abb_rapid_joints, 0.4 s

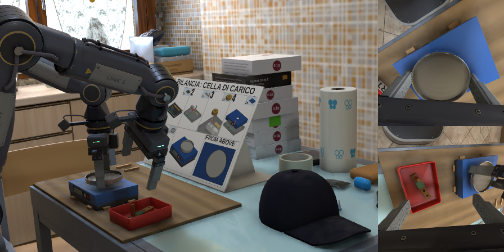R joints 4 14 -1 97 9 70 -8, 434 -200 134, 0 48 -88, 0 88 48, 110. L joints -39 38 -6 91 -15 64 7, 432 -14 70, 0 0 -100, 56 83 0, 94. Torso joints 380. Base. Camera -140 -1242 465, 56 81 -20, 82 -58 -5
T_ROB_R: MoveAbsJ [3.9,13.9,-1.1,96.7,9.4,70.1,-8.4], vmax, fine, tool0;
T_ROB_R: g_MoveTo 110.0;
T_ROB_L: MoveAbsJ [-38.8,37.7,-6.1,90.9,-14.5,63.7,7.2], vmax, fine, tool0;
T_ROB_L: g_MoveTo 93.9;
Set_torso [380.4];
Set_base [0.0,0.0,0.0];

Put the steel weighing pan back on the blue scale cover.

T_ROB_L: MoveAbsJ [-38.7,37.8,-6.1,90.9,-14.6,63.5,7.1], vmax, fine, tool0;
T_ROB_L: g_MoveTo 84.5;
Set_base [0.1,0.0,0.0];
